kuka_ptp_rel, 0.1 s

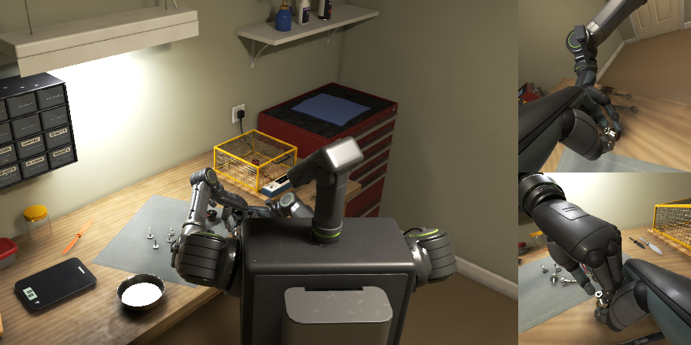R joints 58 -8 30 54 -56 -12, 758 173 879, -35 61 -71, 87 50 0, 9, tips 18 37 148, 19 75 149, 8 53 75, -12 51 67, -26 50 61. L joints 48 15 63 51 -94 -63, 755 179 910, 1 -1 -100, -22 98 -1, 10, tips 18 -36 148, 18 -76 149, 8 -51 88, -12 -47 79, -26 -47 71. Torso joints 778. Camera -845 220 2075, 86 -7 -50, -6 -100 4

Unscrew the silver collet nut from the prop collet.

R: GRIP(0.0)
L: GRIP(3.9)
